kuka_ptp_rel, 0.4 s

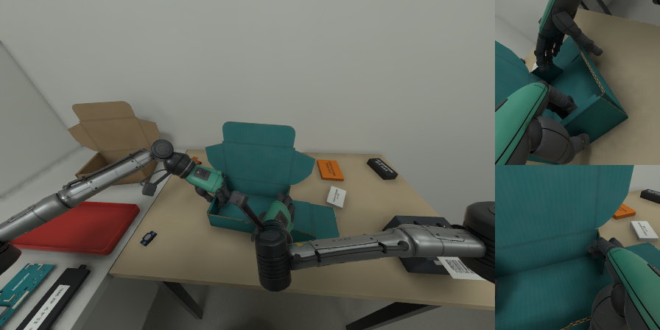R joints 82 28 -99 127 15 -99 152, 449 18 45, 42 44 -79, 76 -65 5, 96, tips -19 -6 116, 22 130 107, 9 128 109, -12 132 104, -30 124 85. L joints 61 56 -55 100 106 -68 -68, 486 153 38, 10 -13 -99, 11 99 -12, 5, tips 15 -36 124, 23 -56 124, 6 -56 124, -10 -43 55, -22 -42 51. Torso joints 197. Base. Head 7 29. Camera 169 11 454, 77 11 -63, 12 -99 -2

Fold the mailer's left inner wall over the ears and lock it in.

R: PTP_REL {A1 0.04, A2 0.06, A3 0.07, A4 -0.11, A5 0.10, A6 0.16, A7 -0.09}
L: PTP_REL {A1 -0.50, A2 -0.60, A3 -0.43, A4 -0.51, A5 -0.87, A6 0.67, A7 -0.27}
L: GRIP(0.0)
L: SET_thumb({thumb_x 1.7, thumb_y 1.9, thumb_z 1.1})
L: SET_index({index_x 0.7, index_y 0.2, index_z -0.8})
